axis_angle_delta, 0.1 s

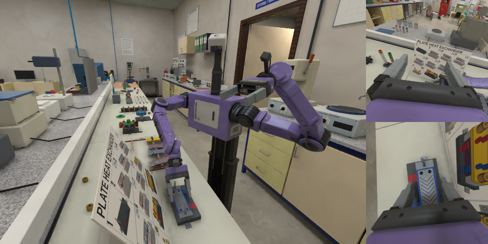R 527 232 985, 23 56 -80, 93 -38 0, 67. L 429 371 1411, 93 -18 -31, -20 -98 -4, 94. Base. Camera 887 649 1505, -62 -71 -33, -76 66 2

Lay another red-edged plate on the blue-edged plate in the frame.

right position: -1.4 -2.9 3.9; rotation: -0.03 0.05 1.00 5.1
left position: 0.0 0.0 0.0
base: 0.0 0.0 0.0
